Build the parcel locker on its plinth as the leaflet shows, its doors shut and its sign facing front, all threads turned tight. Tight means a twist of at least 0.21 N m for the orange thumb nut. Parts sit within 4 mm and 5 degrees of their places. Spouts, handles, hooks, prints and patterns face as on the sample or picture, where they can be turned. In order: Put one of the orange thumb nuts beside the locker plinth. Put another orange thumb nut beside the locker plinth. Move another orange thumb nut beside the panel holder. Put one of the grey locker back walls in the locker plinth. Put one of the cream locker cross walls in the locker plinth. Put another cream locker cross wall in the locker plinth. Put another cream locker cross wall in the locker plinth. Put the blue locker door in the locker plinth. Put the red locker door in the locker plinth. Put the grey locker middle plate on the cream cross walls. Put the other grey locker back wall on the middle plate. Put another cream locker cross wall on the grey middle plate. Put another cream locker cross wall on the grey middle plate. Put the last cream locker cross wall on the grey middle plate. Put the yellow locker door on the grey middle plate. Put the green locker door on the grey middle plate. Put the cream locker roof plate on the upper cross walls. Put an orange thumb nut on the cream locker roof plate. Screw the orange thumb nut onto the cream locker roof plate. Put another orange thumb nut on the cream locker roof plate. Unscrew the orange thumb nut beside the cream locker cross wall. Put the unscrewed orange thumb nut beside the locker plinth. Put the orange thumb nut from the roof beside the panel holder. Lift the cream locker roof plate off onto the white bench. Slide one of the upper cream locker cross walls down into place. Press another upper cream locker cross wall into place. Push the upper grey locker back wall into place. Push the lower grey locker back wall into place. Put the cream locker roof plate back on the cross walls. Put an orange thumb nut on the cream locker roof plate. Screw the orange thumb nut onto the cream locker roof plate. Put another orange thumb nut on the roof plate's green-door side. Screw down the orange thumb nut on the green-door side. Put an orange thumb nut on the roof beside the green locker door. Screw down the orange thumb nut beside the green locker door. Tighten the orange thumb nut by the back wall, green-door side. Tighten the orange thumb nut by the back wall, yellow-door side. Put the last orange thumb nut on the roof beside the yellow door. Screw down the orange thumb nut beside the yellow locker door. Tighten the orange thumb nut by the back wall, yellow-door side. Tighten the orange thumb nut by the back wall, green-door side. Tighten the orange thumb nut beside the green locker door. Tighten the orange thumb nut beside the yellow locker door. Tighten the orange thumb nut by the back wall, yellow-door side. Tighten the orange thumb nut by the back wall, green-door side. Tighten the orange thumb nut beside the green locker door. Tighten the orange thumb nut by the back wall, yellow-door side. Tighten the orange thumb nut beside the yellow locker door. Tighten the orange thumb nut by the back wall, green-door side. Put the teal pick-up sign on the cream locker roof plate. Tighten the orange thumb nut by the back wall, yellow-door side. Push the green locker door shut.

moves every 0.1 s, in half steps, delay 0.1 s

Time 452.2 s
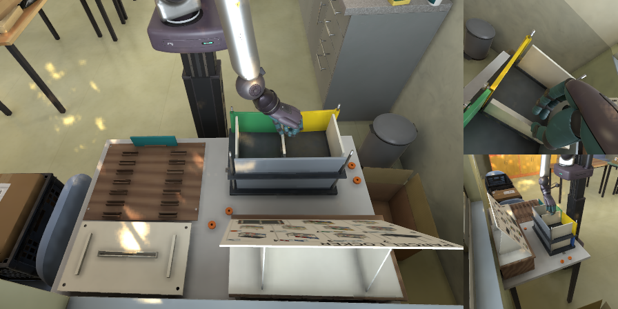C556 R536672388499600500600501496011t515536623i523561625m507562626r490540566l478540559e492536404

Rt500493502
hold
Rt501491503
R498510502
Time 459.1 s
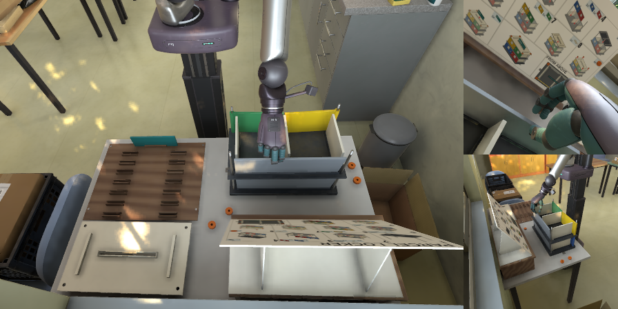C556 R525668363500600500497500400017t515531625i524563625m506562625r490540566l479539559e527544440

R498536500
R498534500
R498522502
hold
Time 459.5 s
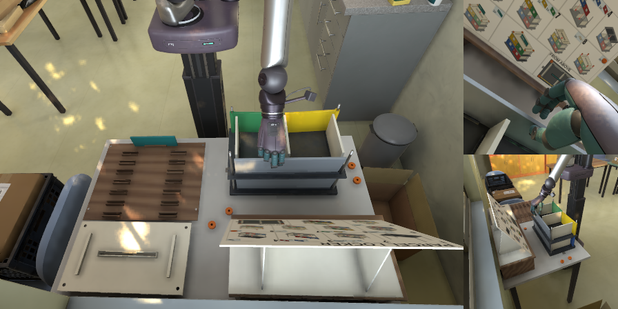C556 R525674362500600500497500400017t515531625i524563625m506562625r490540566l479539559e529548437

hold
hold
Rt500506500i500495500m500496500
hold
Rt500506500i500495500m500496500
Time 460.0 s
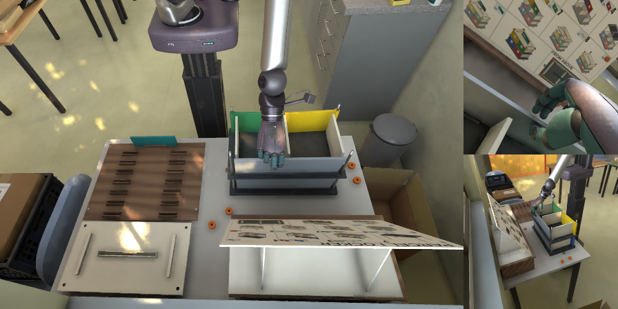C556 R525675362500600500497500400015t515532625i524562625m506561625r490540566l479539559e529549437

Rt500506500i500495500m500496500
Rt500505500i500495500m500496500
Rt500502499i499499500m501500500
Rt501507498i499498499m500499499r500500499
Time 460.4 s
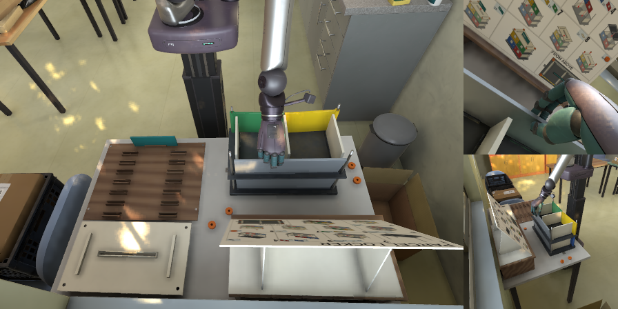C556 R525675362500600500497500400005t515537626i525556626m506557626r490540566l479539559e529549437

Rt501512496i498496498m500497498r500500497l500500498
Rt501514495i499493497m499494497l501500497
R498498508r500500497
R498498512t501513495i499492497m499493497r500500497l501501497
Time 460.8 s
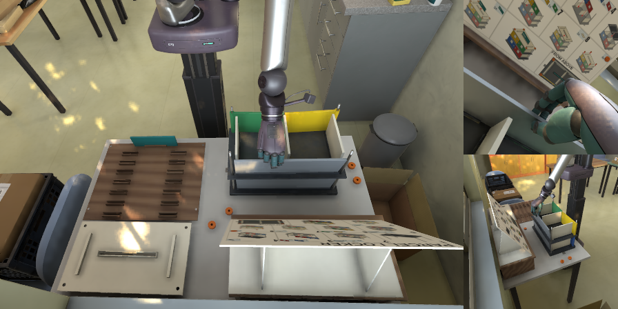C556 R525675362500600500497500400003t515539624i524557625m506557625r490540563l479539557e529549437

R498498516r500500497
R498498516r500500497l500500498
R498498518r500500497l500500498
R500498516
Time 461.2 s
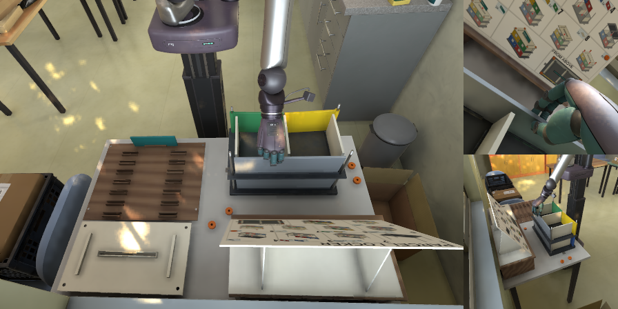C556 R525675365500600500497500400003t515538624i524556625m506556625r491540560l479540554e530548439

R498498512r500501498l500501498
hold
hold
Rt502514495i498493498r499501499l500501499
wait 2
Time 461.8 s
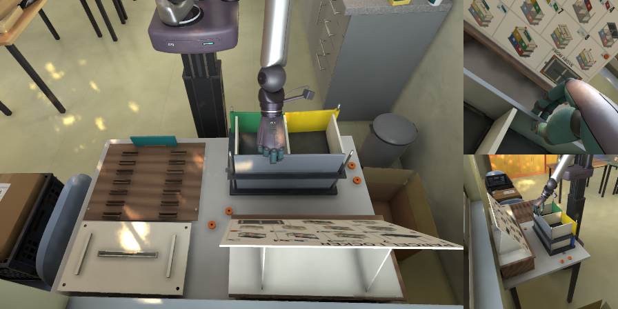C556 R525675366500600500497500400004t515538625i524556626m506556625r490541557l478541551e530548440

Rt501507498i499497499m500497499
Rt499500500i501500500m500499500r501500500l500499500
Rt500498500i500502500m500502500
Rt500496500i500504500m500504500
Rt500496500i500505500m500505500
Rt500496500m500503500r500499501l500500501
Rr499499502l500500503
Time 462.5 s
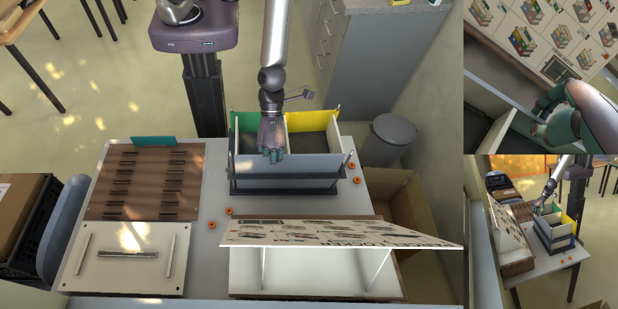C556 R525675366500600500497500400013t515533625i524560626m506560625r491541557l478540552e530548440

Rr499499506l501499503
R498486502l501499506
R498460502m500501501
R484444492500488500500r500500502
